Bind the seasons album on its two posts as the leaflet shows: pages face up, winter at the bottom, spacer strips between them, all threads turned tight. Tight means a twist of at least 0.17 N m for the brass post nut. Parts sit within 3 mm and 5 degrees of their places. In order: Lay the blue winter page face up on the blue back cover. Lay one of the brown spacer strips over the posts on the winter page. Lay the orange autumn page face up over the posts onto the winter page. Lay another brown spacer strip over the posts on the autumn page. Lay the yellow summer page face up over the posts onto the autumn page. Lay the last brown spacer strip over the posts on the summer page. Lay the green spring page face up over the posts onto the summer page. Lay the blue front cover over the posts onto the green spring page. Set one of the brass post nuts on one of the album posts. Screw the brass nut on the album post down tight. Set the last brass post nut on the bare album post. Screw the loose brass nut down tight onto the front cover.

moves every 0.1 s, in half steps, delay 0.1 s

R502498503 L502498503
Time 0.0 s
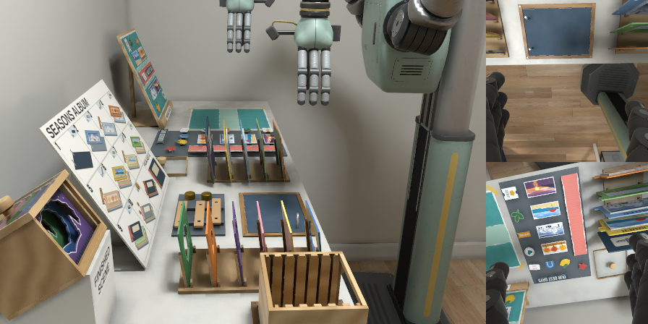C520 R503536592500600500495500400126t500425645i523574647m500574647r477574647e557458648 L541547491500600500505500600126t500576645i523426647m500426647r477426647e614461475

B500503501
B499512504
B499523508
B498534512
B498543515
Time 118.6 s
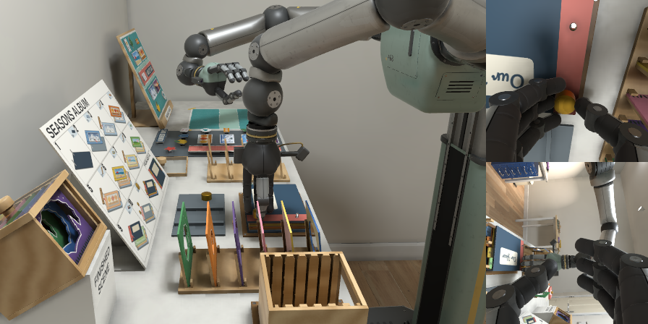C520 R502559553562501422501400500020t500480645i523518646m500518647r477518647e533523633 L515603463500600500496500400020t500517644i523490645m500479647r477487645e565499421

L498498504500618500500m500507498r500501500e494504505
L501498504499618498500e492508506
L501498504499618498500
L502498506502620499500i500501500e495504504
L502498506502620499500
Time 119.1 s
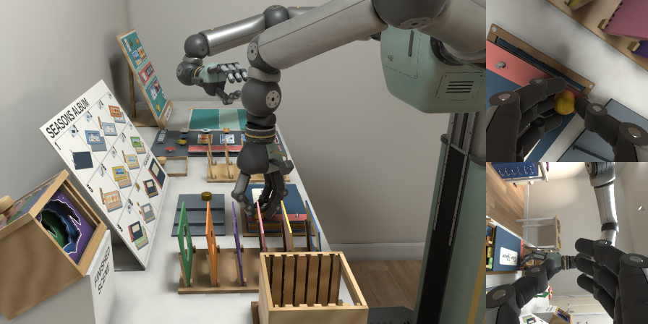C520 R502559553562501422501400500020t500480645i523518646m500518647r477518647e533523633 L514603463500600500409500460020t500517644i523490645m500479647r477488645e565499421

L504498505500620500500
L504498505500620500500m500508498e495504504
L504498505499620498500
L505498504499618498500
L505498504500618500500t500495499m500506498e497508500
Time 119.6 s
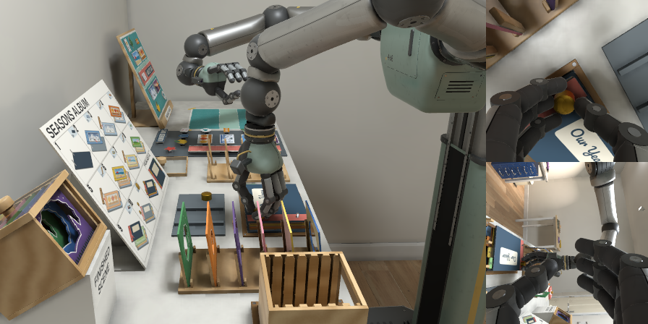C520 R502559553562501422501400500020t500480645i523518646m500518647r477518647e533523633 L514603464500600500424500565020t500517644i523491645m500479647r477488645e564498422

L506498501500620500500t500499500m500502500
L506498501500620500500t500501500m500501500
L506498501499620498500i500499500m500499500r500499500e495506504
L504498499499602498500t500501500i500498500r500498500
L502500499500518500500t500501500m500499500
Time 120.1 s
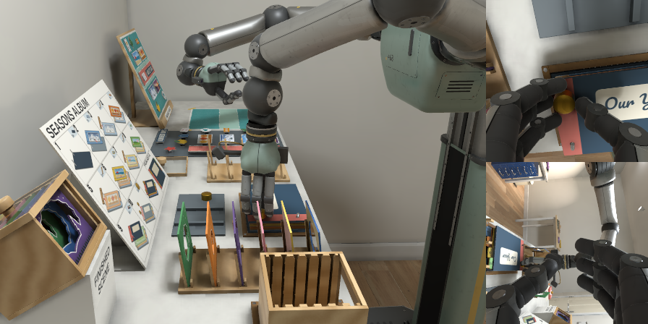C520 R502559553562501422501400500020t500480645i523518646m500518647r477518647e533523633 L515603464500600499525501597023t500518644i523490645m500477647r477488645e565498422

L500498500501430502500t500503500i500496500m500497500r500496500
L500498500501388502500t500507500i500491501m500495500r500491501
L500498500500380500500t500507500i500489501r500491501
L500498500500380500500i500490501m500498499r500492501e494506505
L500498500501380502500i500494501m500501500
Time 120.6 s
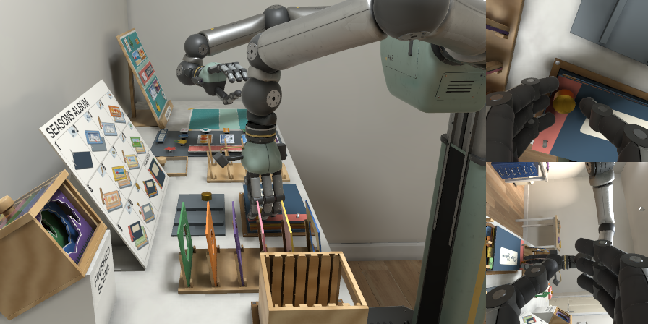C520 R502559553562501422501400500020t500480645i523518646m500518647r477518647e533523633 L514603464500600500455500590033t500524644i523481646m500473647r477479646e565503420

L500498500500380503500m500502500
L503498498500380500500i500498501m500502500e497514500
L502498499500380500500t500500501
L502498499498382501500m500501500
L502498499498382501500e495504504
